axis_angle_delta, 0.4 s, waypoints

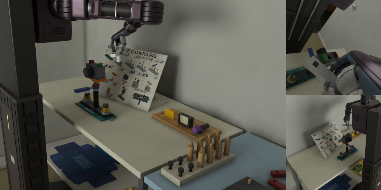R 334 -101 314, 1 0 -100, -53 85 -1, 18, tips 12 24 104, 19 55 105, 5 55 105, -9 36 47, -19 36 42. Base. Camera -513 -1307 636, 60 72 -34, 78 -63 3

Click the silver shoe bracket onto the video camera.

position: -4.3 5.8 3.3; rotation: 0.01 0.01 1.00 25.8; gripper: 0.5; thumb: 0.1 2.3 -0.9; index: -0.1 -1.2 -0.4; middle: 0.0 -1.2 -0.5; ring: 0.0 0.0 0.0; little: 0.0 0.0 0.0
base: 0.0 0.0 0.0
